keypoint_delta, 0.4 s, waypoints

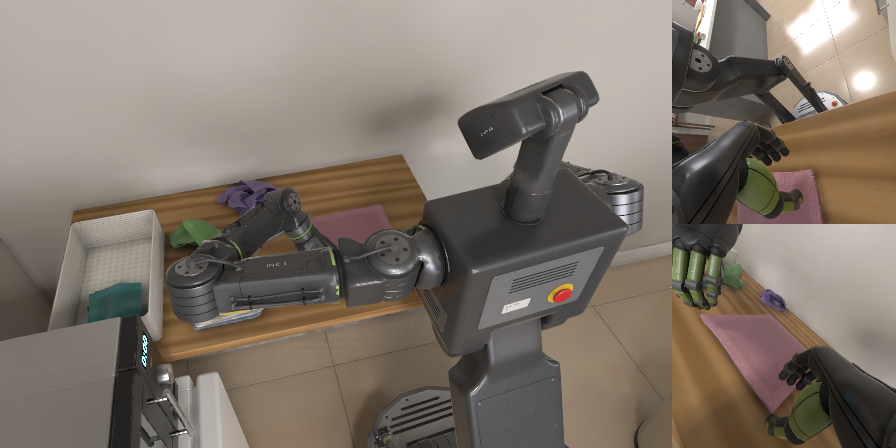R 152 918 797, -28 95 10, -64 -27 72, 48, tips 15 15 124, 21 78 125, 4 78 125, -12 78 122, -27 80 109. L -66 899 735, 6 94 33, -67 -21 71, 47, tips 15 -16 125, 21 -78 126, 4 -78 125, -12 -79 121, -27 -80 109. Base. Camera 1863, -2 71 71, 100 3 0

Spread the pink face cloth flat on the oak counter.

R492476515506498493517508493t500500500i500501500m500500500r500500500l500500500 L500478544476517448501498494t500501499i500500500m500500500r499500500l499500500 B500500500
